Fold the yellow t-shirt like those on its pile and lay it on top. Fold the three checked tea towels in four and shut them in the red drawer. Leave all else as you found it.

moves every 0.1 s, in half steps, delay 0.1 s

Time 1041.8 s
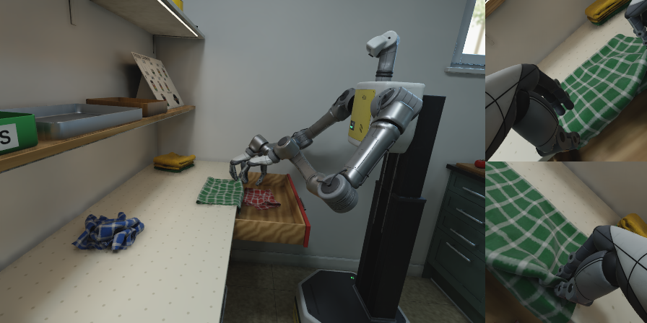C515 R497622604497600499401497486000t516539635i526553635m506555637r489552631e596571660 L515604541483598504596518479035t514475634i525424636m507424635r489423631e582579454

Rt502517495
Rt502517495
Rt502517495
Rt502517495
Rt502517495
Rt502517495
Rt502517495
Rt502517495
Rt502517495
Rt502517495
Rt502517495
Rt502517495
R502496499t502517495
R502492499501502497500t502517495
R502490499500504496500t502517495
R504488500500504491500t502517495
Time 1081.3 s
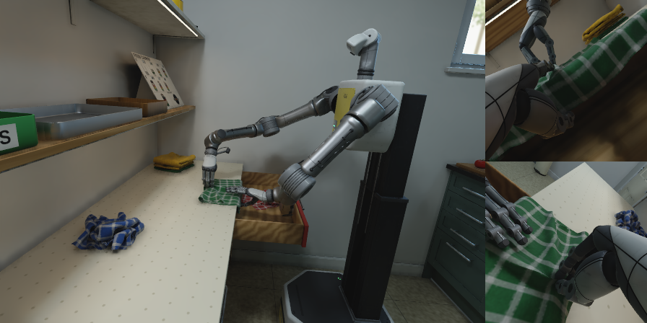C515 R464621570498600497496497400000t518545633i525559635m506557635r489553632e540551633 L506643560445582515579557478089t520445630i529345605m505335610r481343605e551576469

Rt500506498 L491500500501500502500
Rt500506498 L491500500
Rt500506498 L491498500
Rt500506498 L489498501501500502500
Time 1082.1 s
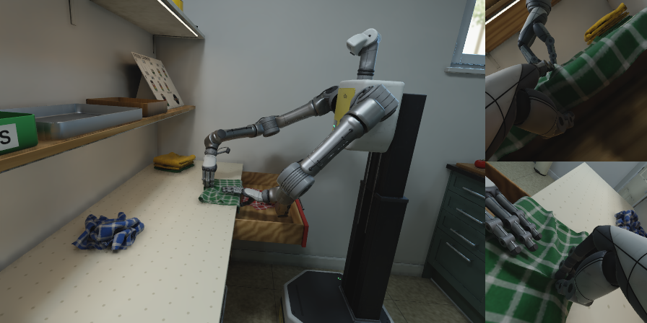C515 R464621570498600497496497400000t518545633i525559635m506557635r489553632e540551633 L501644560443581515578559478089t520445630i529345605m505335610r481343605e550576470

Rt500506498 L491498500502500504500
Rt500506498 L491498500e493494510
Rt500506498 L491498500501500502500
Rt500506498 L491496500
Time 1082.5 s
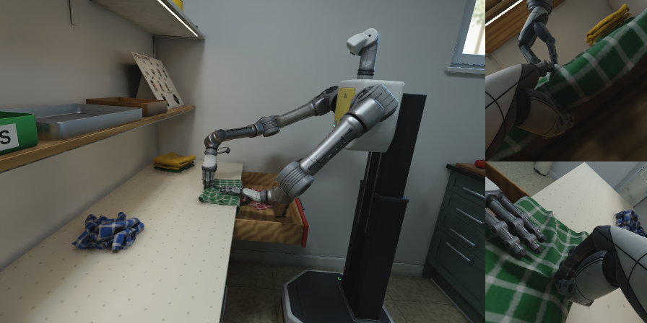C515 R464621570498600497496497400000t518545633i525559635m506557635r489553632e540551633 L499644560442580516577560479089t520445630i529345605m505335610r481343605e549575471

Rt500506498 L495496498501500502500
Rt500506498 L497496499
Rt500506498 L497498499
Rt500506498
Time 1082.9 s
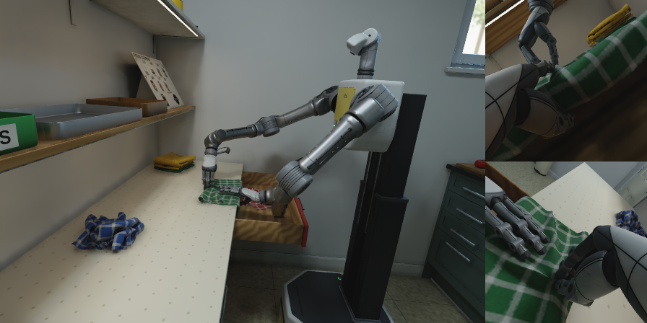C515 R464621570498600497496497400000t518545633i525559635m506557635r489553632e540551632 L498643560441579516576561479089t520445630i529345605m505335610r481343605e549574472

Rt500506498
Rt500506498
Rt500506498
Rt500506498
Rt500506498 L500498500
Rt500506498 L498498501501500502500
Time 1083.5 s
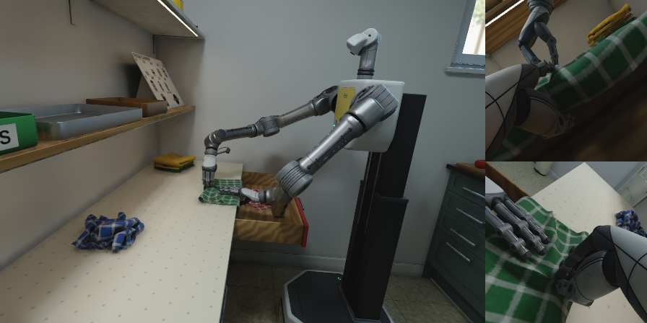C515 R464621570498600497496497400000t518545633i525559635m506557635r489553632e540551632 L497643560441579516576561479089t520445630i529345605m505335610r481343605e549574472

Rt500506498 L496496500
Rt500506498 L496496500499500503500
Rt500506498 L495496498
Rt500506498 L496496500501500502500
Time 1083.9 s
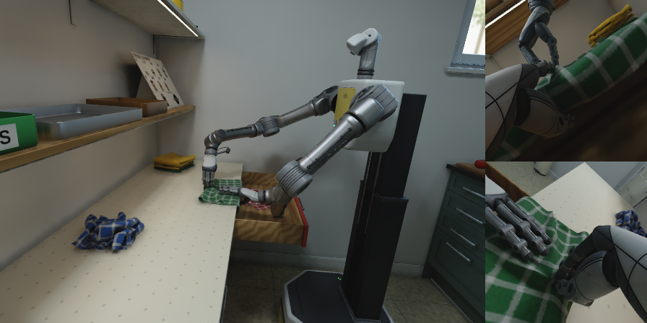C515 R464621570498600497496497400000t518545633i525559635m506557635r489553632e540551632 L496643560440578516576562479089t520445630i529345605m505335610r481343605e549574472

Rt500506498 L496494500502498504500
Rt500506498 L497494499502500505500
Rt500506498 L499492498501500506500
Rt500506498 L499492498501500506500
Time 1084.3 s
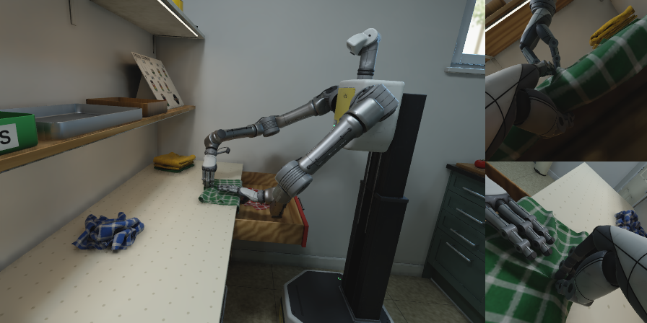C515 R464621570498600497496497400000t518545633i525559635m506557635r489553632e540551632 L495642560438577517574564480089t520445630i529345605m505335610r481343605e549574473

Rt500506498 L500492500502500505500
Rt500506498 L500492500502500505500
Rt500506498 L499492498
Rt500506498 L500494500502500504500
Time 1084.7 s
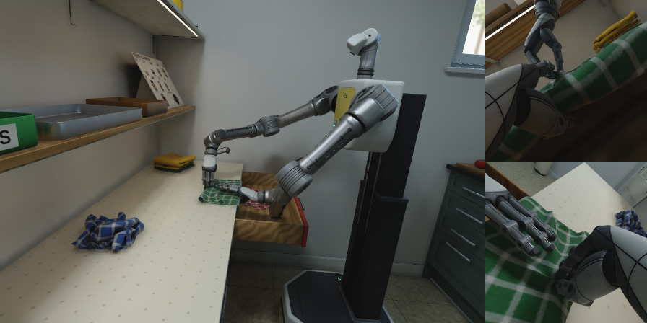C515 R464621570498600497496497400000t518545633i525559635m506557635r489553632e540551632 L494641560435574517571567481089t520446630i529345605m505335610r481343605e549575473

Rt500506498
Rt500506498
Rt500506498
Rt500506498 L502496499
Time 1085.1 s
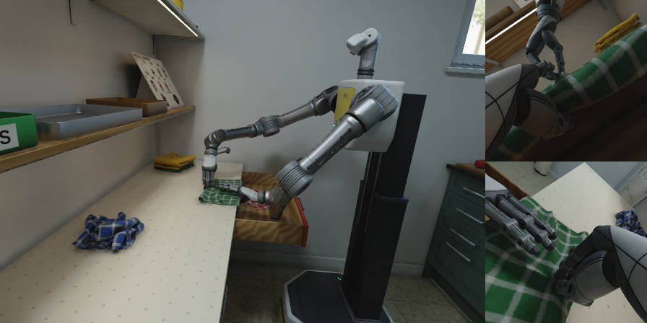C515 R464621570498600497496497400000t518545633i525559635m506557635r489553632e540551633 L494640561434573518570569481091t519447630i529345605m505335610r481343605e549575473

Rt500506498
Rt500506498
Rt500506498
Rt500506498 L504496498
Rt500506498 L505496498
Rt500506498 L508494499
Rt500506498 L510494498
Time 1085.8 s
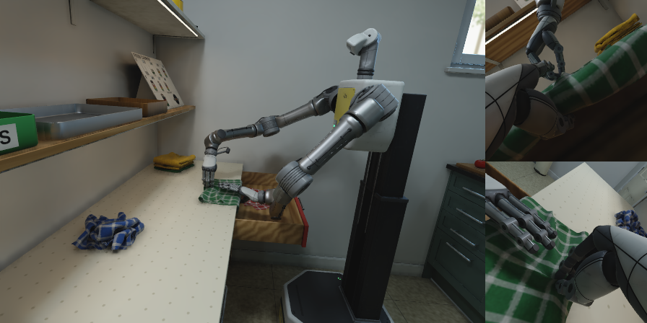C515 R464621570498600497496497400000t518545633i525559635m506557635r489553632e540551633 L494640560434573518570569481091t519447631i529345605m505335610r481343605e549575473

Rt500506498 L510494498
Rt500506498 L512494497498500501500
Rt500506498 L512496497
Rt500506498 L513496499e496498502
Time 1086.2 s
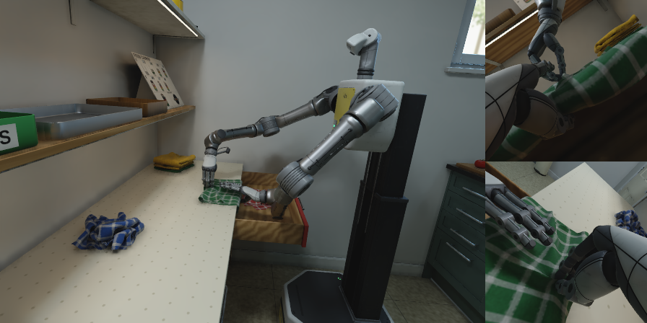C515 R464621570498600497496497400000t518545633i525559635m506557635r489553632e540551633 L496640560433572517570569481091t519447631i529345605m505335610r481343605e550575472

Rt500506498 L511496499501500502500
Rt500506498 L511496499
Rt500506498 L511496499
Rt500506498 L510496498
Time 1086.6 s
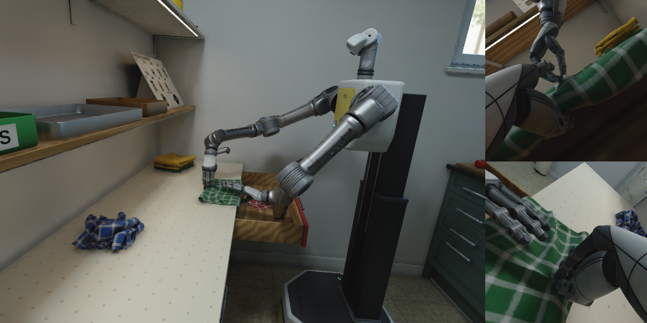C515 R464621570498600497496497400000t518545633i525559635m506557635r489553632e540551633 L498639560433572518569570481090t519446630i529345605m505335610r481343605e550575472

Rt500506498 L513496499501500502500
Rt500506498 L513496499
Rt500506498 L511496499
Rt500506498 L510494498
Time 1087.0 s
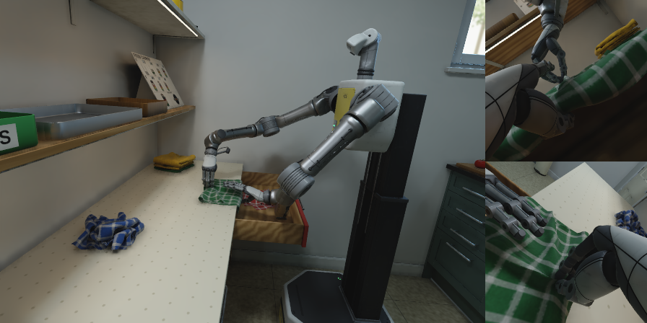C515 R464621570498600497496497400000t518545633i525559635m506557635r489553632e540551633 L500639560432571518569570481090t519446630i529345605m505335610r481343605e550576471

Rt500506498 L511494499
Rt500506498 L511494499
Rt500506498 L509494500
Rt500506498 L508496499
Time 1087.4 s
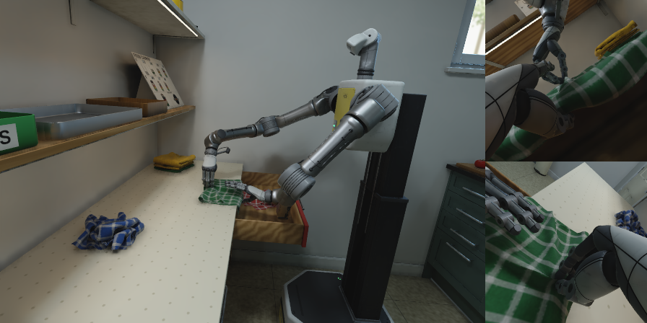C515 R464621570498600497496497400000t518545633i525559635m506557635r489553632e540551633 L502638560432571518569570481090t519447630i529345605m505335610r481343605e551576471

Rt500506498 L506496499
Rt500506498
Rt500506498
Rt500506498 L504498498
Rt500506498
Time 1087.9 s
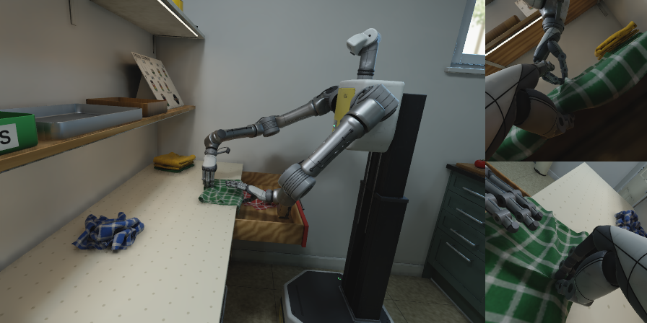C515 R464621570498600497496497400000t518545633i525559635m506557635r489553632e540551632 L503638560432571518569570481090t519446630i529345605m505335610r481343605e551577470

Rt500506498 L502498499
Rt500506498
Rt500506498
Rt500506498
Rt500506498
Rt500506498
Rt500506498 L504498498
Rt500506498 L504500498501500502500
Rt500506498 L506502499
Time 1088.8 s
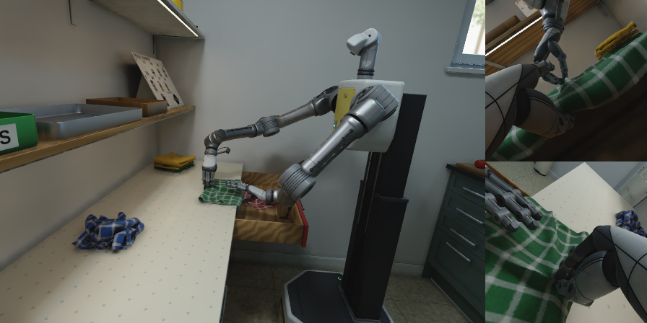C515 R464621570498600497496497400000t518545633i525559635m506557635r489553632e540551632 L503638560432571518569570481090t519446630i529345605m505335610r481343605e551577470

Rt500506498 L509502500
Rt500506498 L509502500
Rt500506498 L508502499
Rt500506498 L506502499
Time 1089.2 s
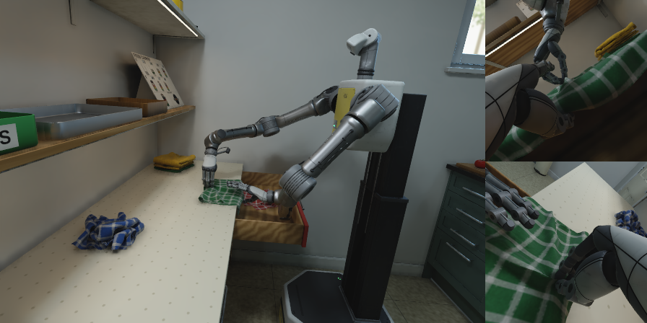C515 R464621570498600497496497400000t518545633i525559635m506557635r489553632e540551632 L504638560432571518568571481089t520445630i529345605m505335610r481343605e552577471

Rt500506498 L506502499
Rt500506498 L506502499501502502500
Rt500506498
Rt500506498
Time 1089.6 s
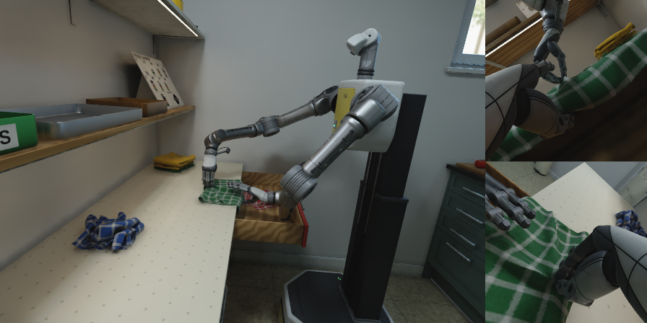C515 R464621570498600497496497400000t518545633i525559635m506557635r489553632e540551632 L505639560432570519568571481089t520445630i529345605m505335610r481343605e553578471

Rt500506498
Rt500506498
Rt500506498
Rt500506498 Lt502492496
Rt500506498 Lt503486492
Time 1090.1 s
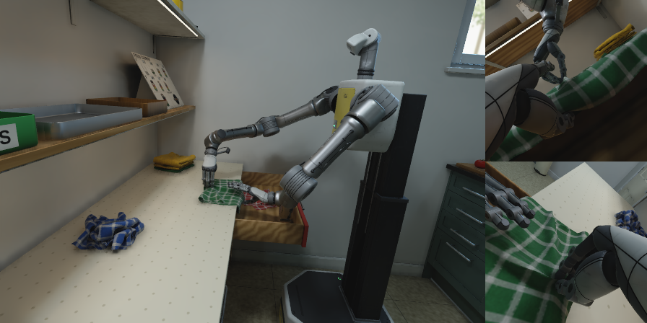C515 R464621570498600497496497400000t518545633i525559635m506557635r489553632e540551632 L505639560431570519568571481089t520445630i529345605m505335610r481343605e553578471

Rt500506498
Rt500506498 Lt502491494
Rt500506498 Lt502494494
Rt500506498
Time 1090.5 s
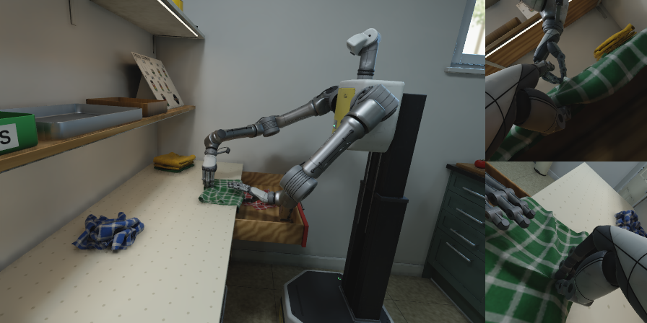C515 R464621570498600497496497400000t518545633i525559635m506557635r489553632e540551632 L505639560431570519568571481075t523432622i529345605m505335610r481343605e553578471

Rt500506498
Rt500506498
Rt500506498
Rt500506498
Rt500506498
Rt500506498
Rt500506498
Rt500506498 Lt498509507
Rt500506498 Lt497514510
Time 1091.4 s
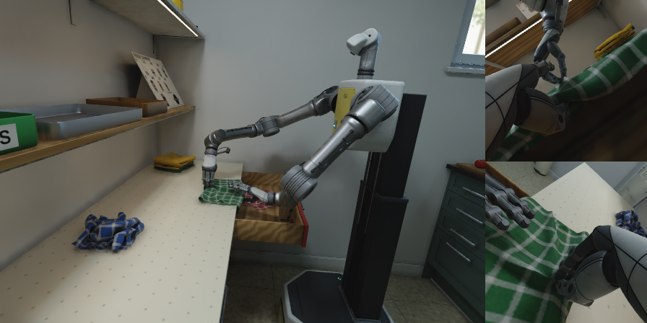C515 R464621570498600497496497400000t518545633i525559635m506557635r489553632e540551632 L505639560431570519568571481071t524428618i529345605m505335610r481343605e553578471

Rt500506498 Lt497513509
Rt500506498 Lt498510506
Rt500506498
Rt500506498
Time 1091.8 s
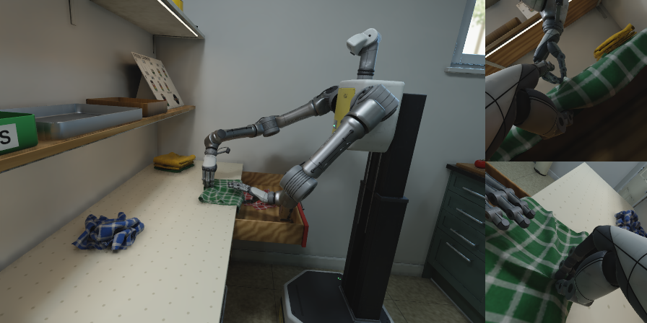C515 R464621570498600497496497400000t518545633i525559635m506557635r489553632e540551632 L505639560431570519568571481087t520443628i529345605m505335610r481343605e553578471

Rt500506498
Rt500506498
Rt500506498
Rt500506498
Rt500506498
Rt500506498
Rt500506498
Rt500506498
Rt500506498 L504498498501500497500e495496502
Rt500506498 L506500499e495496502
Rt500506498 L511500499498500496500
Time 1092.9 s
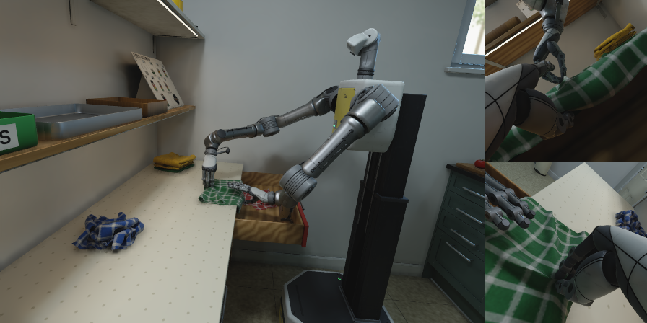C515 R464621570498600497496497400000t518545633i525559635m506557635r489553632e540551632 L506639560432571519568570481089t520445629i529345605m505335610r481343605e553578471

Rt500506498 L513502499498500495500
Rt500506498 L510502498499498492500
Rt500506498 L509504500499498492500
Rt500506498 L509504500499500492500
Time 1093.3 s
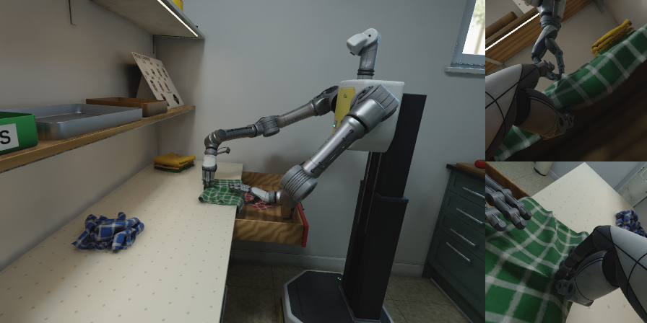C515 R464621570498600497496497400000t518545633i525559635m506557635r489553632e540551632 L508640560436574518572567481089t520445629i529345605m505335610r481343605e553578470

Rt500506498 L506502499497500493500
Rt500506498 L504502498497500493500
Rt500506498 L504504500499500492500
Rt500506498 L502504499499500492500
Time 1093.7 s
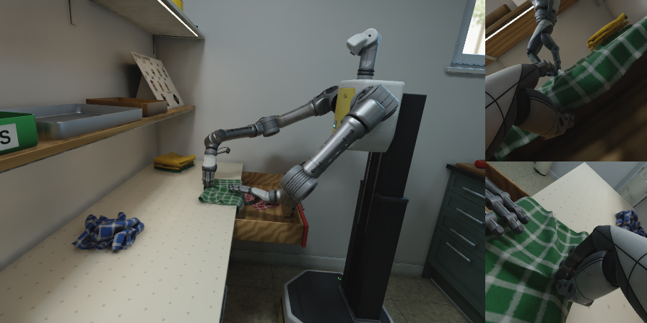C515 R464621570498600497496497400000t518545633i525559635m506557635r489553632e540551632 L509642560440578516576562480089t520445629i529345605m505335610r481343605e553578469

Rt500506498 L502504499499500494500
Rt500506498 L499504498498500496500
Rt500506498 L496504500499500498500
Rt500506498 L494504501
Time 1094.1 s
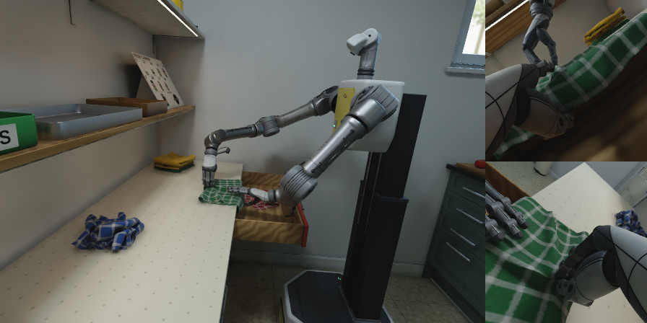C515 R464621570498600497496497400000t518545633i525559635m506557635r489553632e540551632 L509643560443581515578559479089t520445629i529345605m505335610r481343605e553577469

Rt500506498 L493504499
Rt500506498 L493504499
Rt500506498 L496502500
Rt500506498 L498500501
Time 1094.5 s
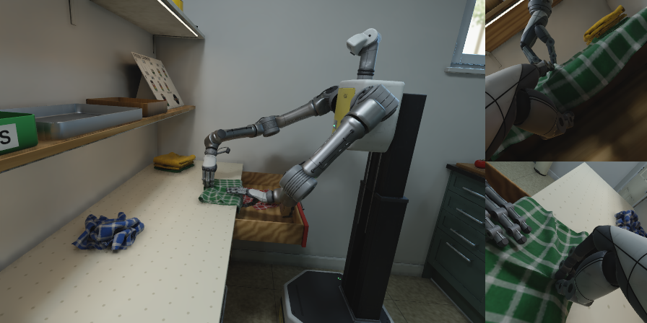C515 R464621570498600497496497400000t518545633i525559635m506557635r489553632e540551632 L507644560443581515578559479089t520445629i529345605m505335610r481343605e552577470

Rt500506498 L500498500
Rt500506498
Rt500506498
Rt500506498
Rt500506498 L499498498
Rt500506498
Rt500506498 L497500499
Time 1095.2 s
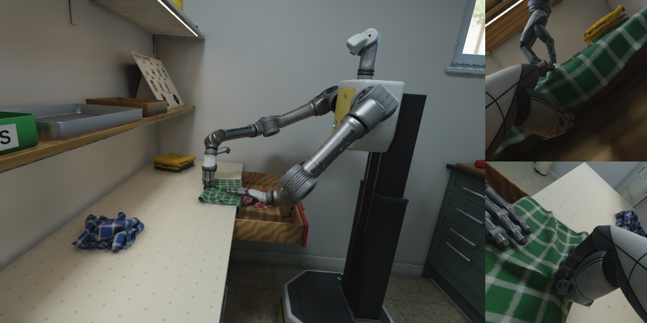C515 R464621570498600497496497400000t518545633i525559635m506557635r489553632e540551632 L506644560443581515578559479089t520445629i529345605m505335610r481343605e552577470

Rt500506498 L496500500e493494508
Rt500506498 L494500501501500502500
Rt500506498 L494500501
Rt500506498 L493500499501500502500
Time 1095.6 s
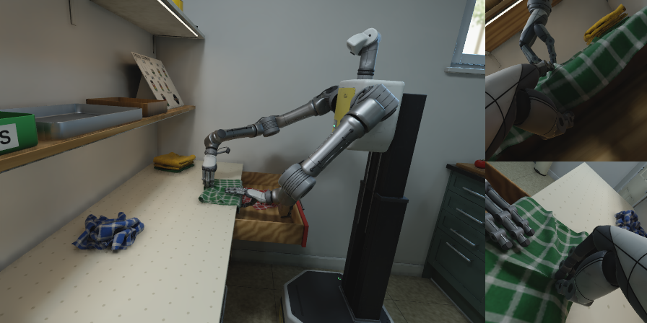C515 R464621570498600497496497400000t518545633i525559635m506557635r489553632e540551632 L505645560443581515578559479089t520445629i529345605m505335610r481343605e551577470

Rt500506498 L493500499
Rt500506498 L493500499499500503500
Rt500506498 L493498499
Rt500506498 L493498499
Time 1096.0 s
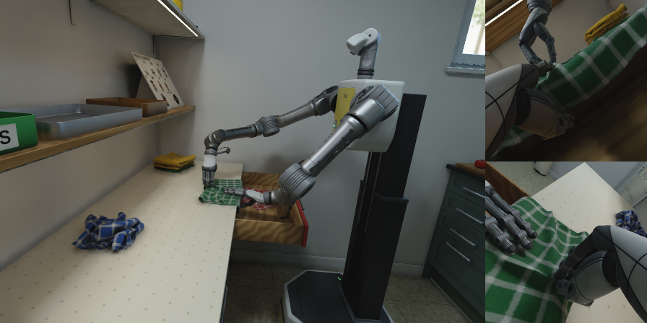C515 R464621570498600497496497400000t518545633i525559635m506557635r489553632e540551632 L503645560442580515577560479089t520445629i529345605m505335610r481343605e551577471

Rt500506498 L493498499501500502500
Rt500506498 L494498501
Rt500506498 L494498501
Rt500506498 L493496499501500502500
